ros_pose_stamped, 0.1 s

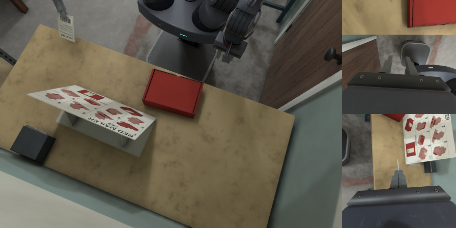R 449 -376 206, 49 54 -68, 79 6 62, 0. L 323 299 186, 0 0 -100, 0 -100 0, 36. Base. Camera 839 305 1049, -23 -11 -97, -44 90 1
right_pose: {position: {x: 0.4490, y: -0.3760, z: 0.2063}, orientation: {x: 0.557, y: 0.729, z: 0.396, w: 0.034}}
right_gripper: {position: 0.0004}
left_pose: {position: {x: 0.3228, y: 0.2989, z: 0.1858}, orientation: {x: -1.000, y: 0.000, z: 0.000, w: 0.001}}
left_gripper: {position: 0.0359}
base: {forward: 0.0000, left: 0.0000, turn_left: 0.000}

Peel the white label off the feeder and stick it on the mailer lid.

right_pose: {position: {x: 0.4490, y: -0.3658, z: 0.2065}, orientation: {x: 0.557, y: 0.729, z: 0.396, w: 0.035}}
right_gripper: {position: 0.0026}
left_pose: {position: {x: 0.3219, y: 0.2991, z: 0.1862}, orientation: {x: -1.000, y: -0.001, z: 0.000, w: 0.001}}
